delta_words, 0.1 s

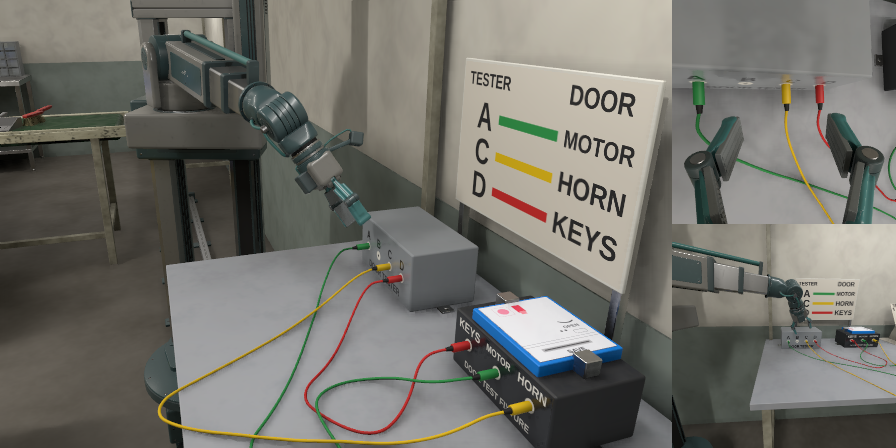R 35 349 973, 58 80 -15, 29 -37 -88, 70. Base. Camera 487, 0 35 94, 100 0 0

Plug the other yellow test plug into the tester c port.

R left 5 up 25 away 6 open 26
